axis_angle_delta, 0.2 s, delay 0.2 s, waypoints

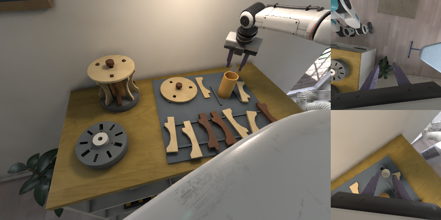R 493 -664 107, 15 -31 -94, -90 -44 0, 48. L 420 430 260, 0 0 -100, 0 100 0, 49. Base. Head -32 50. Camera 135 -41 533, 54 -34 -77, -53 -85 0

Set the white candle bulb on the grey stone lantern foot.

right position: 0.7 -1.3 -4.1
left position: 0.0 0.0 -0.1; rotation: -0.70 0.58 0.41 0.5
head: 0.2 -0.1
